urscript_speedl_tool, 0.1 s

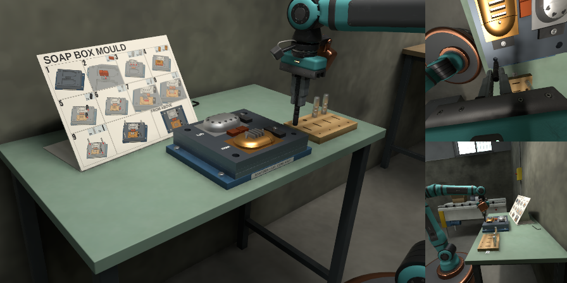R 236 352 1029, 0 100 1, -65 0 76, 13. Camera 1332, 1 42 91, 100 -3 0

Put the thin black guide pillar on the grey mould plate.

speedl(in_tool([-0.001, 0.000, 0.019, 0.00, 0.00, 0.00]), a=5)
rq_move(255)
